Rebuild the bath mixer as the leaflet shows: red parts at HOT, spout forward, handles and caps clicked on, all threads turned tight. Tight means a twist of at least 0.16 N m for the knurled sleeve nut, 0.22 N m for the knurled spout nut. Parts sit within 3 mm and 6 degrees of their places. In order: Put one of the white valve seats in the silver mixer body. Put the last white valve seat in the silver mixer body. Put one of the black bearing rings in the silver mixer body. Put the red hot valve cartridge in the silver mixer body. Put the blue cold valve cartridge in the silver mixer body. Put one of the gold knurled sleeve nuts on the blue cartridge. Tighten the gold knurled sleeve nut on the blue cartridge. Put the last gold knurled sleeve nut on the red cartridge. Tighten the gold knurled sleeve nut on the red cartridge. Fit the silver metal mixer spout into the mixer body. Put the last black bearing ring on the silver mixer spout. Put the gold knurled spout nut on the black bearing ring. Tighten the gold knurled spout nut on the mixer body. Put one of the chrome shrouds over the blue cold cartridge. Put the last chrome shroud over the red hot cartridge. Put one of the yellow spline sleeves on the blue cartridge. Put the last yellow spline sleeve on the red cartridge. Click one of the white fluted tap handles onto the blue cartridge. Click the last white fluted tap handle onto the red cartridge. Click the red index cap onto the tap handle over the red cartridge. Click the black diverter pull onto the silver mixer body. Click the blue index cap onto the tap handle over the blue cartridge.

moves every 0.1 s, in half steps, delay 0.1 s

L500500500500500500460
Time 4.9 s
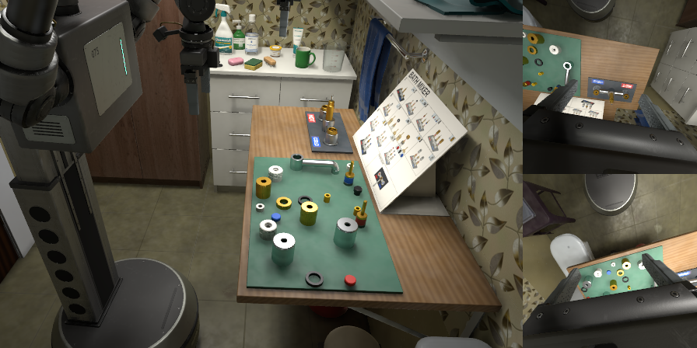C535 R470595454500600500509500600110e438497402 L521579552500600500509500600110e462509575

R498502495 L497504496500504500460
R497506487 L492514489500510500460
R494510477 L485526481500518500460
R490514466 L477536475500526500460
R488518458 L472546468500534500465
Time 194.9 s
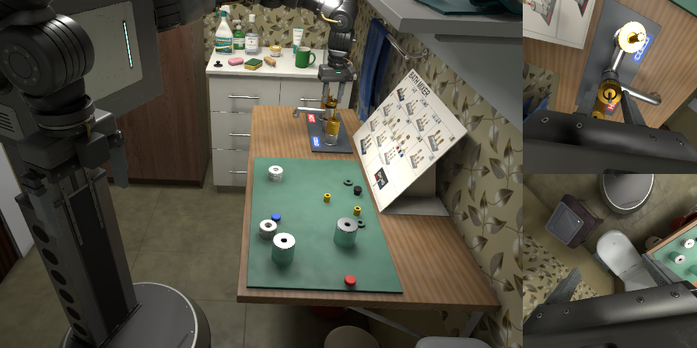C535 R444591355500600500545500590110e403495315 L568641561500600500400500490041e511549564

hold
L500500500500476500500
L500500500500432500500
L500500500500398500500
L500500500500384500500
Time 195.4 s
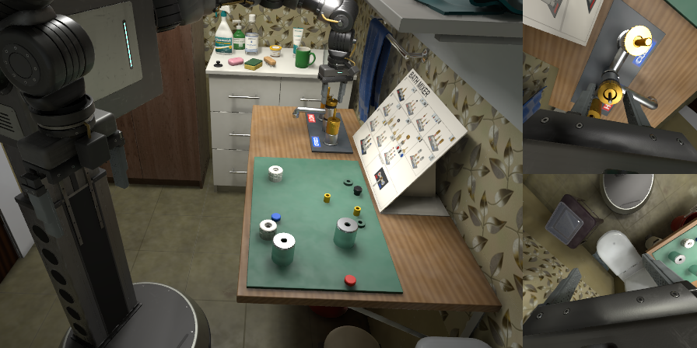C535 R444591355500600500545500590110e403495315 L568641561500600500406500465051e511550564

L498500499500384500500
L500500500500384500500
L498500499500382500500e500504504
L500498500500382500500
L500498500500382500500
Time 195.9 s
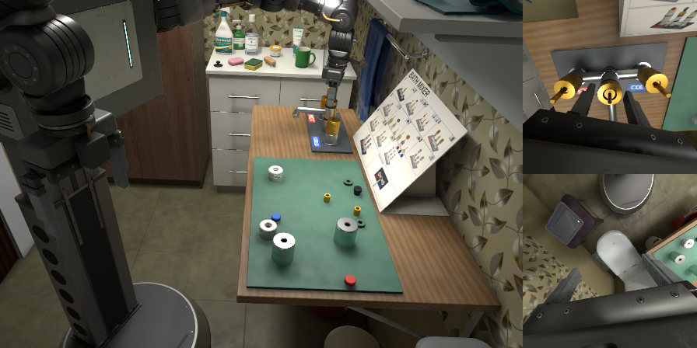C535 R444591355500600500545500590110e403495315 L568641561500600500478500402051e511552564

L500500500500384500500
L498500499500384500500
L500500500500384500500
L500500500500382500500
L500500500500384500500e500494500
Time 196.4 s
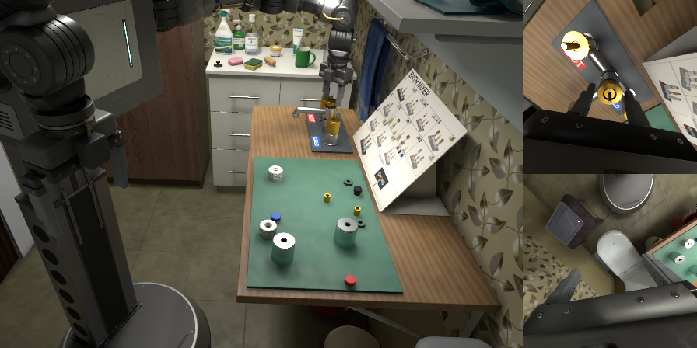C535 R444591355500600500545500590110e403495315 L568641561500600500570500429051e511555565

L500500500500384500500
L501498498500384500500
L498500499500382500500e502500501
Re497500501 L497500501500384500500
L500500500500382500500e502498501
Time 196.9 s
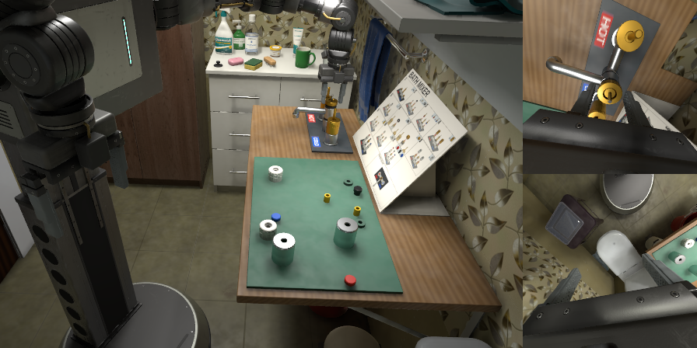C535 R444591355500600500545500590110e404494315 L568641561500600500598500521051e510555565

L499502502499382502500
L501496498500382500500e504490500
L498500499500384500500
L501498498500384500500e502496501
L499498502499384502500
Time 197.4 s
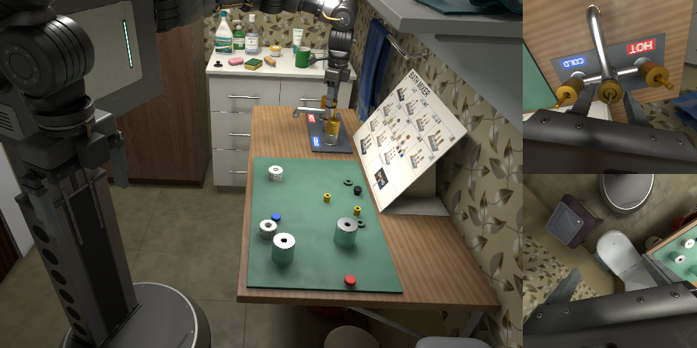C535 R444591355500600500545500590110e403495315 L568641561500600500535500594051e510554565

L500500500500384500500
L498500499500382500500e497496501
L498500499500382500500
L500500500500384500500
L500502500500406500500
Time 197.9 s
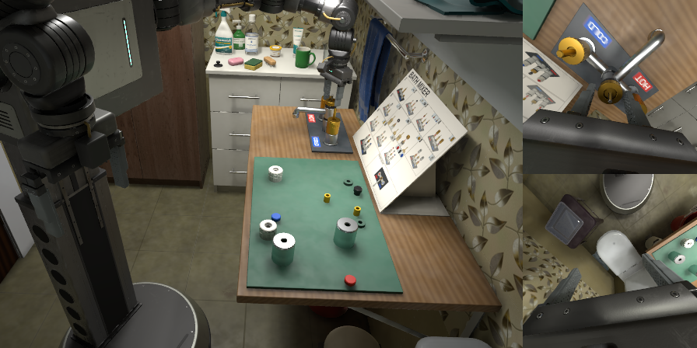C535 R444591355500600500545500590110e403495315 L568641561500600500440500580051e511554565

L500500500500450500500
hold
hold
hold
L500500500500500500481
hold
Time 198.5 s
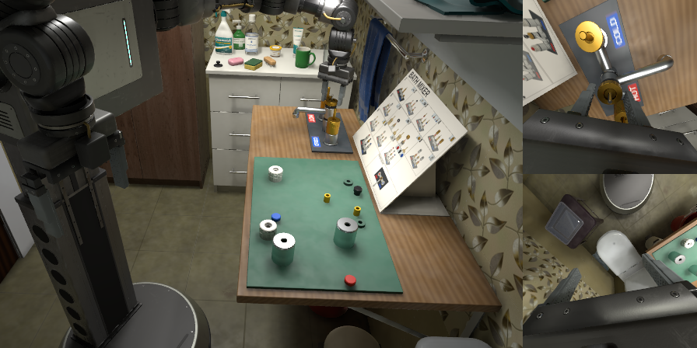C535 R444591355500600500545500590110e403495315 L568641561500600500418500557051e511555565

hold
hold
L500500500500524500500
L500500500500566500500
L500500500500602500500
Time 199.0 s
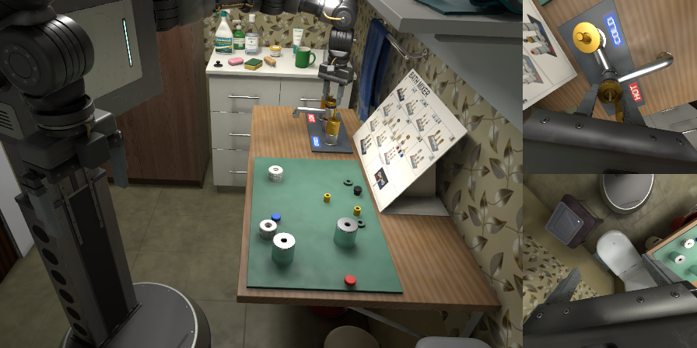C535 R444591355500600500545500590110e403495315 L568641561500600500424500565040e511555565

L500500500500614500500e502490501
L500500500500618500500
L500500500500618500500
L500500500500616500500
L500500500500616500500e501486498
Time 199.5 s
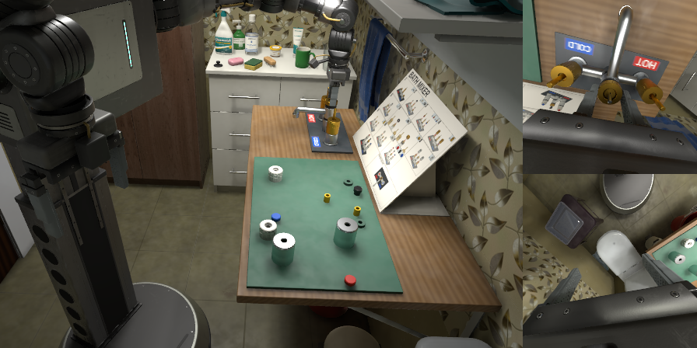C535 R444591355500600500545500590110e403495315 L568641561500600500512500599040e511554565

L500500500500616500500
L500500500500618500500
L500500500500618500500
L500500500500618500500
L500500500500616500500
